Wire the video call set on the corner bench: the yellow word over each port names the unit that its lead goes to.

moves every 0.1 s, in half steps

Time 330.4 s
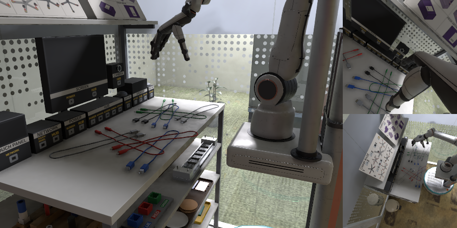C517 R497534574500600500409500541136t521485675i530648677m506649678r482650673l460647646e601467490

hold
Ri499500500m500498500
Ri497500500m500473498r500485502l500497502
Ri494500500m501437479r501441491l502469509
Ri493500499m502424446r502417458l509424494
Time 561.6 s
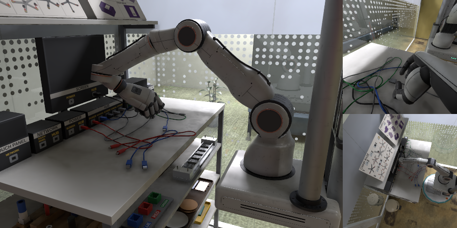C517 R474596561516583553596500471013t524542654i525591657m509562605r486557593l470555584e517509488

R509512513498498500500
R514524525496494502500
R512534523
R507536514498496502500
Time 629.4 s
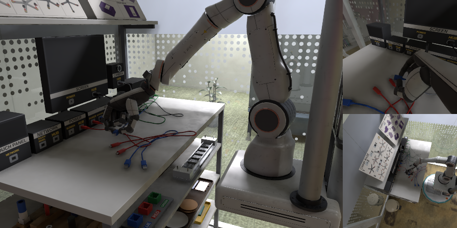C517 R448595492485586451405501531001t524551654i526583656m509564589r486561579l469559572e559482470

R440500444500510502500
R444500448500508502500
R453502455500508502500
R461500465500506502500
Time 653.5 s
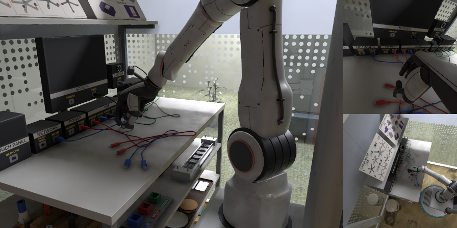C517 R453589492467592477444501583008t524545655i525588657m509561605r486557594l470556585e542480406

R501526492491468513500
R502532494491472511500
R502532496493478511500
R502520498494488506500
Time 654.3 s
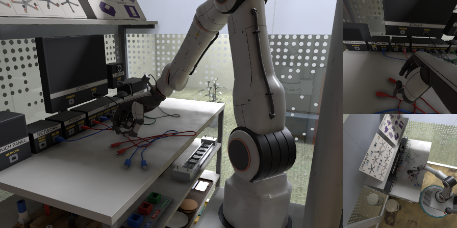C517 R453596490466587464427500568008t524545655i525588657m509561605r486557594l470556585e538483419

hold
R489510487500496500500
R478520473500492500500
R478532473500490500500
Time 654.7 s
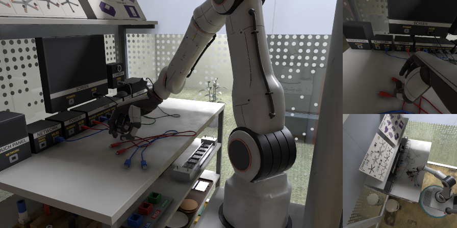C517 R451599488467587462425500566008t524545655i525588657m509561605r486557594l470556585e536483420

R487536485500492500500
R495536492
R500526498
R502512500
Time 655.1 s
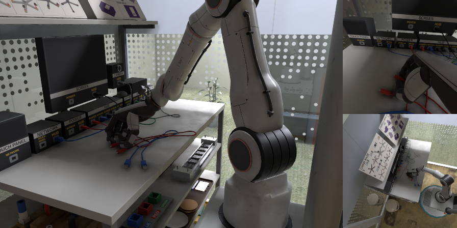C517 R449605486468586461423500563008t525545654i525588656m509561605r486557594l470556585e534485424

R502510498
hold
hold
R502512498t499504501i500496501
R502514498
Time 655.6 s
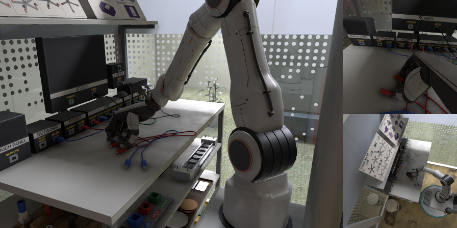C517 R449605486468586461423500564006t526546654i525586656m509561605r486557594l470556585e534485424

Ri500496501
R502516496t498503500i500496501
Rt498503500i500496501
Rt498503500i500496501
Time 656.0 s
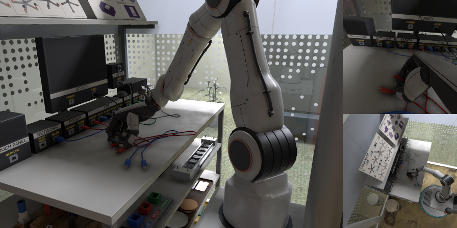C517 R449605486468586462423500564002t526549654i526582656m509561605r486557594l470556585e534485424

Rt498503501i500496501
Rt498499500i500500501
Rt499505498i501495498m500500499r500500498l501500498
R502512496t500511495i502490495m500500496r500500496l501500496
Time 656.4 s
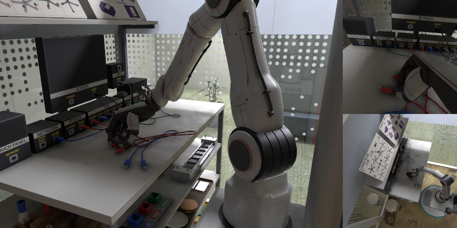C517 R449605486468587462423500564000t526550653i526579655m509561604r486557593l470556583e534485424

R502498496t500515494i502487493m500500495r500500496
R500476496i502488494m500500495r500500496l501501496
R494446500m500500495r500500496l501501496
R483428509502502500500t501511496i502489495m500500496r500500496
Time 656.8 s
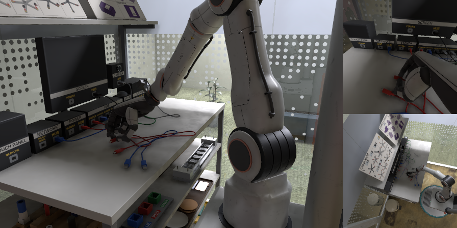C517 R448598486468587462423500564000t525552653i526579655m509562597r486557587l470557578e535484421

R457446521506510496500t501513495i502488494m500500496r500501496l500501497
R434472531511520491500m500500496r500501496l500501497
R434490529513526487500t502514494i503486493m500500496r499501496l500501497
R450494524515528487500m500501496r499501496l500501497
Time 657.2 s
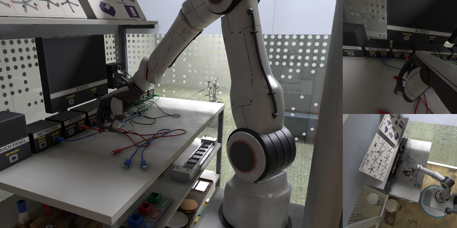C517 R436593493470591472433501574000t525553654i527579656m510562592r486558582l470558574e533483417

R465496516513526489500
R477496510511522491500m500502498r500502498l500501498
R480496507510520493500
R482496505508520493500
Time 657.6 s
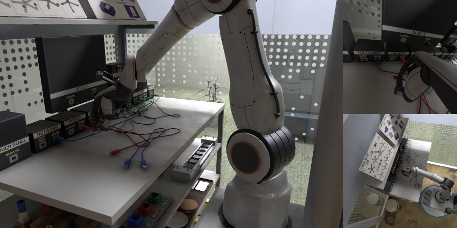C517 R431593496473595483446500584000t525552654i528578656m509564590r486560580l469559572e531483415

R484498505508518493500m500500499r499502499
R486498505506516496500
R486498505506516496500
R484500505504520496500
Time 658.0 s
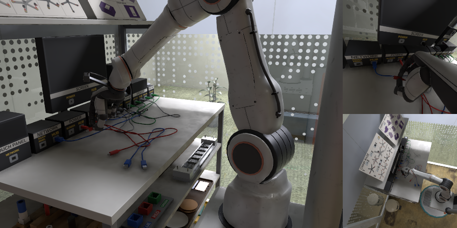C517 R428592497475596489456499590000t525552654i528578656m510564589r485561579l469559572e529483414

R484500505504522496500
R484498507504524496500
R483498509502528498500
R481498509502534500500
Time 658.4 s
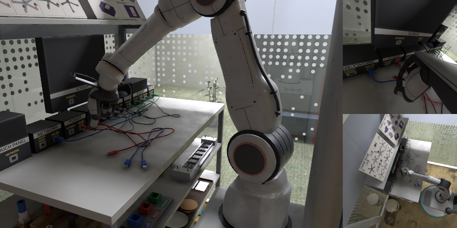C517 R423592500475597496476498597000t525552654i528578656m510564589r485561579l469559572e525484414

R479502509502536504500
R479502509503534508500
R481506509501534510500
R480504507503534514500
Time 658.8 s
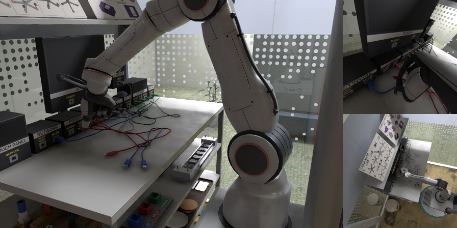C517 R418593502469595504503497600000t525552654i528578656m510564589r485561579l469559572e519487415

R482508505503532516500
R484510505503532518500
R486516505505532518500
R486518505507530520500
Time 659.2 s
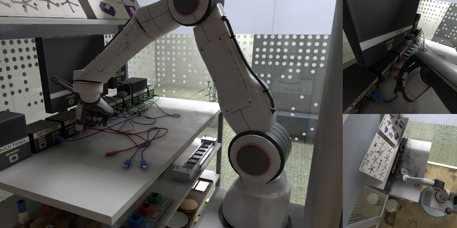C517 R414596504459590516526495596000t525552654i528578656m510564589r485561579l469559572e513489416

R484520505505524516500
R484524505503514510500t503512494i501489494
R490520505502508506500t502507496i500493496
Rt502506497i500494497
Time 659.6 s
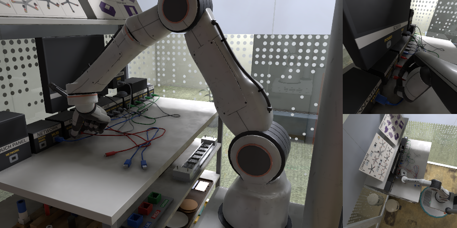C517 R411600506455587522536495593000t525552654i527579656m510564589r485561579l469559572e507492417

R500498500i500494497
hold
hold
R500500498500506502500
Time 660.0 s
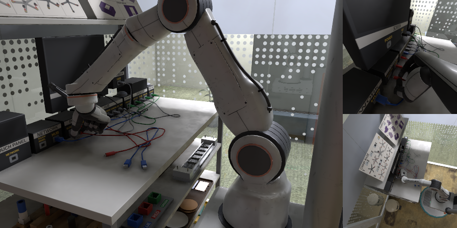C517 R411600506455586522537495593000t525552654i526579657m510564589r485561579l469559572e507492417

R496502498502516504500
R494502500502516504500
R494500502
R494496504500502500500t502509497i502492496
